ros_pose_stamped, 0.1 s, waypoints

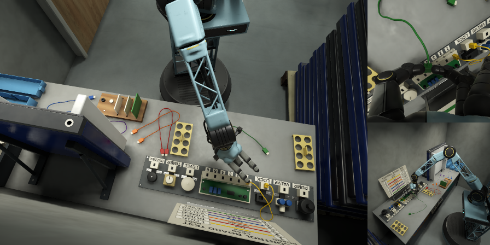R 802 -1 145, 12 22 -97, 79 57 23, 13, tips 0 -21 157, 30 126 156, 0 16 159, -30 126 155. Base. Camera 993 -209 1140, -36 3 -93, 15 99 -3
pose: {position: {x: 0.8017, y: -0.0012, z: 0.1447}, orientation: {x: 0.444, y: 0.887, z: 0.127, w: 0.002}}
gripper: {position: 0.0129}
thumb: {thumb_x: 0.0000, thumb_y: -0.0206, thumb_z: 0.1573}
index: {index_x: 0.0303, index_y: 0.1258, index_z: 0.1559}
middle: {middle_x: 0.0000, middle_y: 0.0156, middle_z: 0.1591}
ring: {ring_x: -0.0303, ring_y: 0.1263, ring_z: 0.1553}
base: {forward: 0.0000, left: 0.0000, turn_left: 0.000}

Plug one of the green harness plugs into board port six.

pose: {position: {x: 0.8108, y: -0.0277, z: 0.1482}, orientation: {x: 0.574, y: 0.789, z: 0.201, w: -0.093}}
gripper: {position: 0.0007}
thumb: {thumb_x: 0.0000, thumb_y: -0.0022, thumb_z: 0.1461}
index: {index_x: 0.0303, index_y: 0.1257, index_z: 0.1560}
middle: {middle_x: 0.0000, middle_y: -0.0125, middle_z: 0.1408}
ring: {ring_x: -0.0303, ring_y: 0.1266, ring_z: 0.1550}
